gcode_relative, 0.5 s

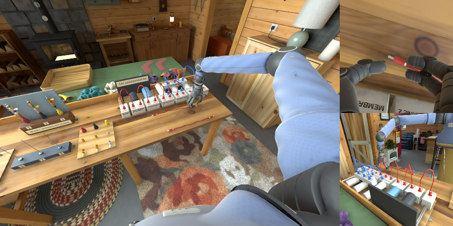R 849 -454 29, 1 -1 -100, -33 94 -2, 37, tips 0 -31 158, 15 30 160, -15 29 160. Base. Head -16 46. Camera 121 -17 761, 67 -19 -71, -28 -96 0

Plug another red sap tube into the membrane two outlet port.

G91 G1 X-1.5 Y24.1 Z9.7 A-3.7 B6.1 C37.8 S25.1
M100 (thumb) 0.0 3.9 0.1
M100 (index) 0.0 -5.4 -0.1
M100 (middle) 0.0 0.4 0.0
